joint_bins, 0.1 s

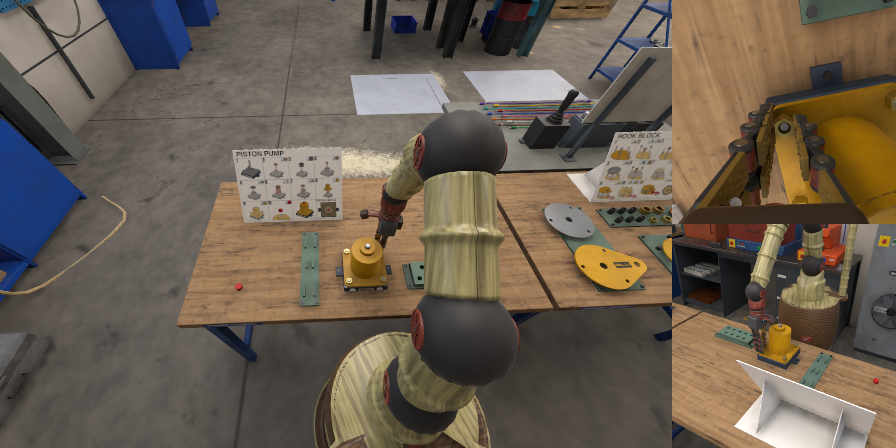R joints 27 10 41 98 5 35 88, 464 -204 908, -3 7 -100, -87 49 6, 19. Torso joints 252. Base. Camera 45 158 1737, 56 -25 -79, -40 -92 0

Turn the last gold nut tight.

128 128 127 129 128 127 171 21 128 128 128 128
